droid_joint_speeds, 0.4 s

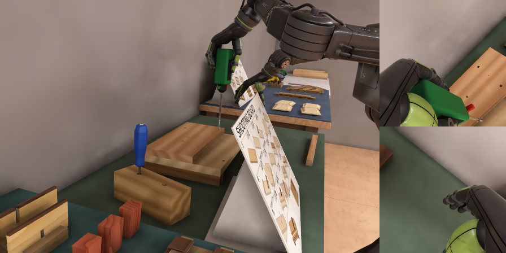R joints 80 86 -93 120 50 -57 60, 438 -397 141, 0 -1 -100, 98 -21 0, 96, tips 15 -12 123, 21 106 124, 4 106 125, -12 107 121, -29 104 102. L joints 93 25 -73 97 67 -84 48, 527 18 317, -1 0 -100, -93 38 1, 35, tips 14 -20 124, 21 -70 126, 4 -71 126, -12 -71 122, -28 -67 110. Torso joints 444. Base. Camera 435 1087 408, 17 -95 -26, -98 -19 7

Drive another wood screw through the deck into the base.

[0.00, 0.00, 0.00, 0.00, 0.00, 0.00, 0.00, 0.00, 0.000, 0.000, 0.000, 0.000, 0.000, 0.000, 0.000, 0.000, 0.000, 0.000, 0.000, 0.000, 0.000, 0.000, 0.000, -0.07, -0.20, 0.01, -0.89, -0.04, 0.29, -0.60, 0.79, 0.004, 0.000, 0.000, 0.000, 0.000, 0.000, 0.000, 0.000, 0.000, -0.001, -0.003, 0.000, 0.000, 0.000, 0.000, 0.001, 0.000, 0.000, 0.000]
